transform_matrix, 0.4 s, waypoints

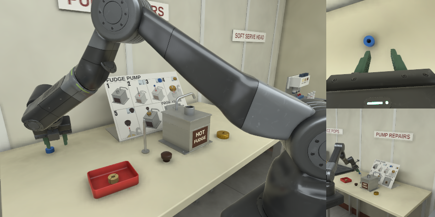R 726 377 50, 52 -7 -85, -12 -99 1, 46. Base. Camera -54 421 373, 80 -54 -28, -56 -83 -1
matrix: 0.846 -0.117 0.520 0.726 -0.097 -0.993 -0.066 0.377 0.524 0.005 -0.852 0.050; gripper: 0.046
base: 0.000 0.000 0.000

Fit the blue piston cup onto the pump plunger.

matrix: 0.847 0.068 0.528 0.772 0.058 -0.998 0.034 0.395 0.529 0.002 -0.849 0.045
base: 0.001 0.000 0.000
